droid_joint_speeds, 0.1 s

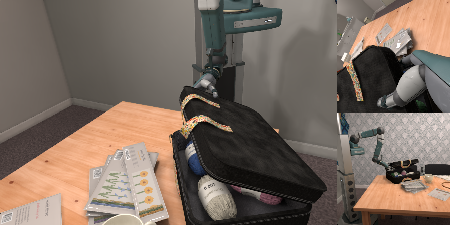R joints 45 69 132 -82 111, 406 -306 215, 97 -17 -18, -24 -81 -53, 85, tips 14 4 125, 21 100 126, 4 106 125. Torso joints 815. Camera 1109 -613 580, -86 22 -46, 28 96 -8

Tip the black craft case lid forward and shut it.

[0.10, 0.04, -0.23, 0.62, 0.42, 0.09, 0.010, -0.007, -0.010, -0.009, 0.046, -0.019, 0.000, 0.000, 0.000, 0.000]
